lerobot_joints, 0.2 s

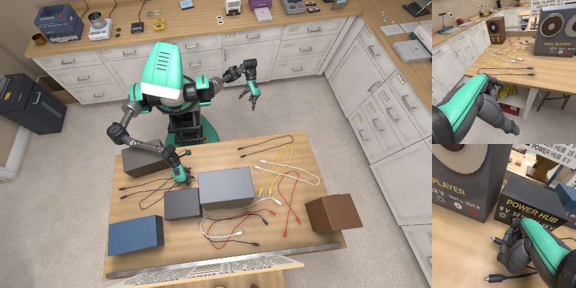R joints 120 20 -90 87 71 -67 81, 638 70 25, -3 33 -94, 100 -3 -4, 0, tips 19 36 106, 19 56 108, 7 45 63, -10 41 57, -22 41 51. L joints 136 141 -58 130 112 -95 38, 251 456 146, 27 -40 -88, -82 -57 1, 71, tips 15 12 123, 15 -104 124, 6 -44 74, -10 -40 67, -21 -39 60. Torso joints 98. Base. Camera 953 245 1110, -43 0 -90, 10 99 -5
{"right_j1.pos": 120.0, "right_j2.pos": 20.3, "right_j3.pos": -90.5, "right_j4.pos": 87.4, "right_j5.pos": 70.8, "right_j6.pos": -66.5, "right_j7.pos": 81.0, "right_grip.pos": 0, "right_thumb_x.pos": 18.6, "right_thumb_y.pos": 35.6, "right_thumb_z.pos": 105.9, "right_index_x.pos": 18.8, "right_index_y.pos": 56.1, "right_index_z.pos": 107.5, "right_middle_x.pos": 6.5, "right_middle_y.pos": 44.6, "right_middle_z.pos": 62.9, "right_ring_x.pos": -10.2, "right_ring_y.pos": 41.4, "right_ring_z.pos": 56.6, "right_little_x.pos": -21.7, "right_little_y.pos": 41.0, "right_little_z.pos": 51.4, "left_j1.pos": 136.1, "left_j2.pos": 140.8, "left_j3.pos": -57.8, "left_j4.pos": 129.9, "left_j5.pos": 112.3, "left_j6.pos": -95.5, "left_j7.pos": 38.2, "left_grip.pos": 74, "left_thumb_x.pos": 15.3, "left_thumb_y.pos": 12.5, "left_thumb_z.pos": 122.7, "left_index_x.pos": 15.0, "left_index_y.pos": -104.1, "left_index_z.pos": 124.2, "left_middle_x.pos": 6.0, "left_middle_y.pos": -43.9, "left_middle_z.pos": 74.5, "left_ring_x.pos": -10.1, "left_ring_y.pos": -39.7, "left_ring_z.pos": 66.6, "left_little_x.pos": -21.2, "left_little_y.pos": -38.9, "left_little_z.pos": 59.6, "t1.pos": 98.2, "forward.pos": 0.0, "left.pos": 0.0, "turn_left.pos": 0.0}

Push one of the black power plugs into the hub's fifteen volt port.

{"right_j1.pos": 121.7, "right_j2.pos": 20.5, "right_j3.pos": -88.6, "right_j4.pos": 86.2, "right_j5.pos": 73.8, "right_j6.pos": -72.3, "right_j7.pos": 86.2, "right_grip.pos": 1, "right_thumb_x.pos": 20.5, "right_thumb_y.pos": 57.8, "right_thumb_z.pos": 91.1, "right_index_x.pos": 23.8, "right_index_y.pos": 34.2, "right_index_z.pos": 91.3, "right_middle_x.pos": 6.5, "right_middle_y.pos": 44.8, "right_middle_z.pos": 62.5, "right_ring_x.pos": -10.2, "right_ring_y.pos": 43.4, "right_ring_z.pos": 55.6, "right_little_x.pos": -21.6, "right_little_y.pos": 42.0, "right_little_z.pos": 50.4, "left_j1.pos": 136.1, "left_j2.pos": 140.8, "left_j3.pos": -57.8, "left_j4.pos": 129.9, "left_j5.pos": 112.3, "left_j6.pos": -95.4, "left_j7.pos": 38.2, "left_grip.pos": 75, "left_thumb_x.pos": 15.2, "left_thumb_y.pos": 12.6, "left_thumb_z.pos": 123.4, "left_index_x.pos": 14.8, "left_index_y.pos": -105.9, "left_index_z.pos": 124.0, "left_middle_x.pos": 6.5, "left_middle_y.pos": -43.3, "left_middle_z.pos": 75.1, "left_ring_x.pos": -10.2, "left_ring_y.pos": -39.9, "left_ring_z.pos": 66.5, "left_little_x.pos": -20.4, "left_little_y.pos": -39.1, "left_little_z.pos": 59.7, "t1.pos": 98.2, "forward.pos": 0.2, "left.pos": 0.2, "turn_left.pos": 0.0}
